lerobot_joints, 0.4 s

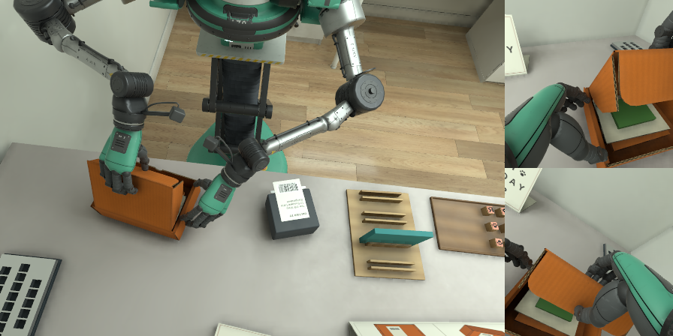R joints 84 55 -79 113 46 -81 73, 540 -190 1029, 8 -1 -100, 97 -22 8, 47, tips 15 13 124, 21 75 126, 4 76 125, -13 74 122, -28 75 109. L joints 62 28 -71 89 55 -42 66, 548 -75 933, -13 -63 -77, -99 14 5, 83, tips 14 3 124, 21 -95 126, 4 -96 125, -13 -97 122, -27 -95 107. Torso joints 297. Base. Camera 815 67 1689, -45 1 -89, -9 99 6
{"right_j1.pos": 84.0, "right_j2.pos": 54.6, "right_j3.pos": -79.2, "right_j4.pos": 113.4, "right_j5.pos": 46.2, "right_j6.pos": -80.5, "right_j7.pos": 72.7, "right_grip.pos": 49, "right_thumb_x.pos": 14.8, "right_thumb_y.pos": 13.4, "right_thumb_z.pos": 124.0, "right_index_x.pos": 20.9, "right_index_y.pos": 75.2, "right_index_z.pos": 125.5, "right_middle_x.pos": 4.0, "right_middle_y.pos": 75.5, "right_middle_z.pos": 125.5, "right_ring_x.pos": -12.7, "right_ring_y.pos": 74.1, "right_ring_z.pos": 121.5, "right_little_x.pos": -27.8, "right_little_y.pos": 75.4, "right_little_z.pos": 109.0, "left_j1.pos": 62.2, "left_j2.pos": 27.6, "left_j3.pos": -71.5, "left_j4.pos": 88.8, "left_j5.pos": 54.8, "left_j6.pos": -41.7, "left_j7.pos": 65.9, "left_grip.pos": 86, "left_thumb_x.pos": 14.2, "left_thumb_y.pos": 2.6, "left_thumb_z.pos": 124.2, "left_index_x.pos": 20.7, "left_index_y.pos": -95.1, "left_index_z.pos": 125.9, "left_middle_x.pos": 4.2, "left_middle_y.pos": -95.6, "left_middle_z.pos": 125.1, "left_ring_x.pos": -12.6, "left_ring_y.pos": -96.8, "left_ring_z.pos": 121.7, "left_little_x.pos": -27.3, "left_little_y.pos": -95.4, "left_little_z.pos": 106.8, "t1.pos": 297.0, "forward.pos": 0.0, "left.pos": 0.0, "turn_left.pos": 0.0}

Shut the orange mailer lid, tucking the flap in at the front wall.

{"right_j1.pos": 81.8, "right_j2.pos": 58.1, "right_j3.pos": -82.8, "right_j4.pos": 122.8, "right_j5.pos": 33.7, "right_j6.pos": -80.2, "right_j7.pos": 81.3, "right_grip.pos": 30, "right_thumb_x.pos": 15.0, "right_thumb_y.pos": 24.7, "right_thumb_z.pos": 123.9, "right_index_x.pos": 20.9, "right_index_y.pos": 71.7, "right_index_z.pos": 124.7, "right_middle_x.pos": 4.0, "right_middle_y.pos": 73.3, "right_middle_z.pos": 124.5, "right_ring_x.pos": -12.7, "right_ring_y.pos": 73.1, "right_ring_z.pos": 121.5, "right_little_x.pos": -27.8, "right_little_y.pos": 72.4, "right_little_z.pos": 109.0, "left_j1.pos": 62.0, "left_j2.pos": 27.5, "left_j3.pos": -71.8, "left_j4.pos": 88.5, "left_j5.pos": 54.6, "left_j6.pos": -41.3, "left_j7.pos": 65.4, "left_grip.pos": 71, "left_thumb_x.pos": 7.3, "left_thumb_y.pos": -1.6, "left_thumb_z.pos": 124.3, "left_index_x.pos": 20.8, "left_index_y.pos": -94.9, "left_index_z.pos": 126.1, "left_middle_x.pos": 4.2, "left_middle_y.pos": -95.4, "left_middle_z.pos": 125.1, "left_ring_x.pos": -12.7, "left_ring_y.pos": -96.9, "left_ring_z.pos": 121.7, "left_little_x.pos": -27.7, "left_little_y.pos": -97.0, "left_little_z.pos": 106.7, "t1.pos": 295.6, "forward.pos": -0.1, "left.pos": -0.1, "turn_left.pos": 0.0}
